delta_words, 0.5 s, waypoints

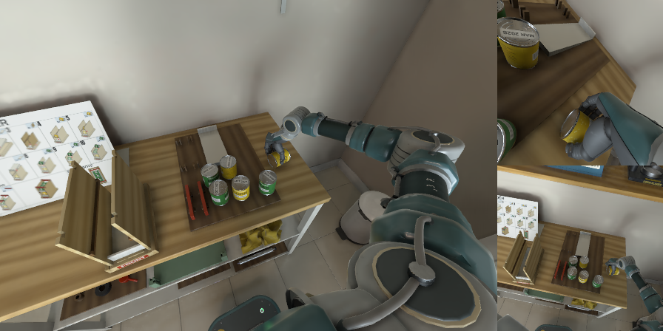R 111 588 526, 14 97 -21, -56 26 79, 60, tips 16 9 124, 21 84 125, 4 84 125, -13 82 122, -27 82 111. Base. Head -25 50. Camera 1448, 0 77 63, 100 0 0

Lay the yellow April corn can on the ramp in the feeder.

R left 1 up 8 near 1 close 18t503543490i499478497m501488498r501496500l499499499 B500500500
